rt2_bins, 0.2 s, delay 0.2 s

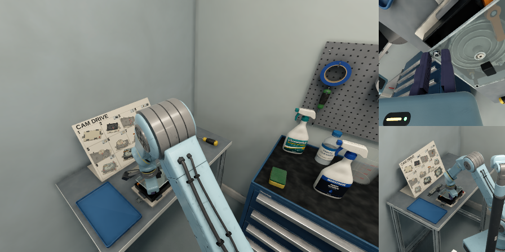R 527 123 72, 0 0 -100, 100 -1 0, 17. Base. Camera 23 151 682, 79 -31 -53, -37 -93 0

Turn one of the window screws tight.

0 127 130 128 128 128 216 195 128 128 128
